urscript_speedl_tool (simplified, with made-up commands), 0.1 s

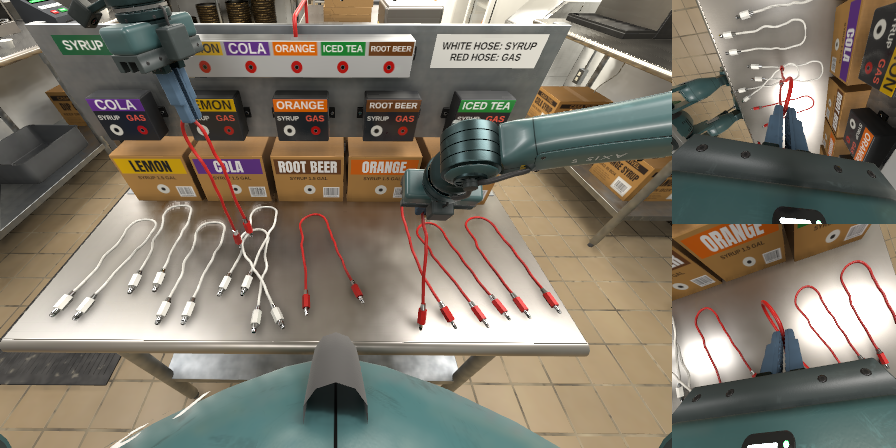R 165 350 382, 6 87 50, 100 -2 -8, 5. L -233 189 432, 8 100 -2, 35 -1 94, 5. Base. Head 0 46. Camera 521, 0 72 70, 100 0 0

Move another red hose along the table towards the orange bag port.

right: speedl(in_tool([0.028, -0.043, 0.164, 0.16, 0.07, -0.21]), a=5)
right: rq_move(240)
left: speedl(in_tool([0.000, 0.000, 0.000, 0.00, 0.00, 0.00]), a=5)
left: rq_move(240)
set_base([0.000, 0.000, 0.00])
set_head([0.00, 0.00])
